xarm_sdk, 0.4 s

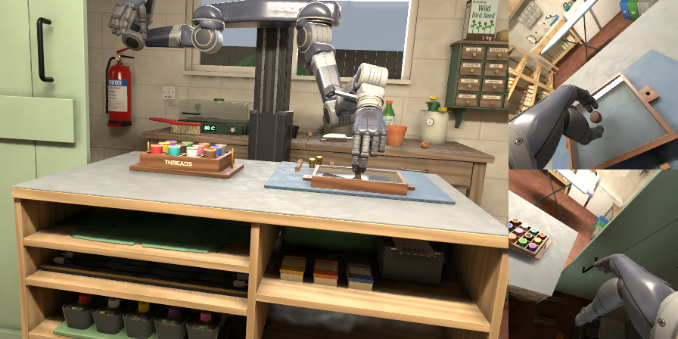R 405 -310 1280, 0 0 -100, 100 0 0, 96, tips 15 -12 123, 21 106 124, 4 106 125, -13 107 122, -28 104 102. L 566 459 955, 0 -1 -100, -99 -16 0, 34, tips 15 -22 124, 24 -71 125, 6 -72 126, -10 -40 66, -22 -39 60. Base. Camera 1576 576 1115, -92 -35 -18, -36 93 5
right.set_servo_cartesian([404.8, -309.9, 1279.6, -179.9, -0.1, 90.0])
right.set_gripper_position(850)
right.move_thumb(15.0, -12.1, 123.1)
right.move_index(21.1, 105.7, 124.2)
right.move_middle(4.0, 106.3, 125.3)
right.move_ring(-12.5, 106.7, 121.6)
right.move_little(-28.1, 104.4, 102.2)
left.set_servo_cartesian([565.9, 458.8, 955.5, 179.9, -0.3, -80.6])
left.set_gripper_position(302)
left.move_thumb(15.0, -22.4, 123.9)
left.move_index(23.5, -71.3, 125.1)
left.move_middle(6.2, -71.8, 125.6)
left.move_ring(-9.8, -40.4, 66.1)
left.move_little(-21.6, -39.1, 59.8)
base.move(0.0, 0.0, 0.0)

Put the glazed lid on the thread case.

right.set_servo_cartesian([404.6, -310.1, 1279.6, -179.9, 0.0, 90.0])
right.move_thumb(14.9, -12.0, 123.1)
left.set_servo_cartesian([566.3, 459.2, 956.1, 179.9, -0.2, -80.6])
left.set_gripper_position(222)
left.move_thumb(15.0, -26.4, 123.9)
left.move_index(23.5, -67.3, 125.1)
left.move_middle(6.2, -65.7, 125.4)
left.move_ring(-10.0, -40.2, 65.5)
left.move_little(-20.9, -38.9, 59.5)
base.move(0.2, 0.2, 0.0)
